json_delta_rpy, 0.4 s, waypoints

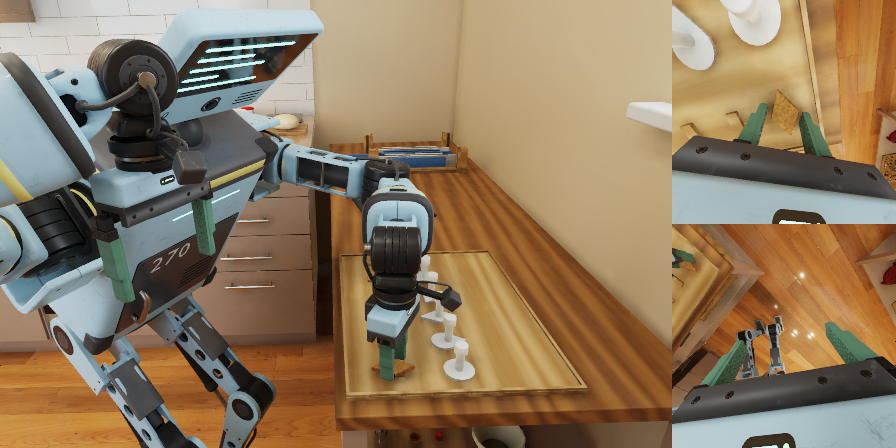R 378 -261 296, 0 0 -100, 0 -100 0, 110. L 555 0 32, 1 1 -100, 4 -100 -1, 45. Base. Camera 784 -570 549, -46 79 -40, 87 50 -2

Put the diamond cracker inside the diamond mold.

{"right": {"position": {"x": -0.1, "y": 0.0, "z": -0.1}}, "left": {"position": {"x": 0.0, "y": 0.0, "z": -2.0}, "rotation": {"roll": 0.0, "pitch": -0.1, "yaw": -0.2}, "grip": 0.39}, "base": {"forward": 0.2, "left": -0.1, "turn_left": 0.0}}
